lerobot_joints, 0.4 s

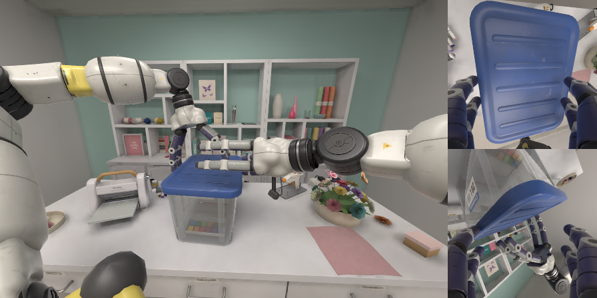R joints 121 7 -99 96 -25 11 77, 539 404 315, -2 96 -29, -92 10 37, 202, tips 30 -119 234, 29 116 235, -29 117 235, -29 -117 235. L joints 4 131 12 101 -38 83 -38, 543 566 283, 15 -20 -97, 56 -79 26, 202, tips 29 117 235, 29 -121 233, -29 -122 233, -29 117 235. Torso joints 485. Camera 142 63 499, 72 65 -25, 67 -74 0
{"right_j1.pos": 120.7, "right_j2.pos": 7.0, "right_j3.pos": -99.4, "right_j4.pos": 95.7, "right_j5.pos": -25.4, "right_j6.pos": 11.4, "right_j7.pos": 76.5, "right_grip.pos": 100, "right_thumb_x.pos": 29.5, "right_thumb_y.pos": -118.8, "right_thumb_z.pos": 233.8, "right_index_x.pos": 29.5, "right_index_y.pos": 116.5, "right_index_z.pos": 234.7, "right_middle_x.pos": -29.5, "right_middle_y.pos": 116.5, "right_middle_z.pos": 234.7, "right_ring_x.pos": -29.5, "right_ring_y.pos": -116.5, "right_ring_z.pos": 234.7, "left_j1.pos": 4.1, "left_j2.pos": 130.5, "left_j3.pos": 11.7, "left_j4.pos": 101.0, "left_j5.pos": -38.1, "left_j6.pos": 83.3, "left_j7.pos": -38.4, "left_grip.pos": 100, "left_thumb_x.pos": 29.5, "left_thumb_y.pos": 116.8, "left_thumb_z.pos": 234.5, "left_index_x.pos": 29.5, "left_index_y.pos": -121.4, "left_index_z.pos": 232.7, "left_middle_x.pos": -29.5, "left_middle_y.pos": -121.5, "left_middle_z.pos": 232.7, "left_ring_x.pos": -29.5, "left_ring_y.pos": 116.8, "left_ring_z.pos": 234.5, "t1.pos": 484.6}

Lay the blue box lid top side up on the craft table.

{"right_j1.pos": 120.7, "right_j2.pos": 6.5, "right_j3.pos": -99.2, "right_j4.pos": 95.4, "right_j5.pos": -25.3, "right_j6.pos": 11.3, "right_j7.pos": 76.5, "right_grip.pos": 98, "right_thumb_x.pos": 29.6, "right_thumb_y.pos": -115.1, "right_thumb_z.pos": 235.2, "right_index_x.pos": 29.5, "right_index_y.pos": 116.3, "right_index_z.pos": 234.7, "right_middle_x.pos": -29.5, "right_middle_y.pos": 116.3, "right_middle_z.pos": 234.7, "right_ring_x.pos": -29.5, "right_ring_y.pos": -116.3, "right_ring_z.pos": 234.7, "left_j1.pos": 3.9, "left_j2.pos": 130.5, "left_j3.pos": 12.1, "left_j4.pos": 101.1, "left_j5.pos": -37.8, "left_j6.pos": 82.7, "left_j7.pos": -38.1, "left_grip.pos": 99, "left_thumb_x.pos": 29.5, "left_thumb_y.pos": 116.8, "left_thumb_z.pos": 234.5, "left_index_x.pos": 29.5, "left_index_y.pos": -113.0, "left_index_z.pos": 236.1, "left_middle_x.pos": -29.5, "left_middle_y.pos": -113.0, "left_middle_z.pos": 236.0, "left_ring_x.pos": -29.5, "left_ring_y.pos": 116.8, "left_ring_z.pos": 234.5, "t1.pos": 484.5}
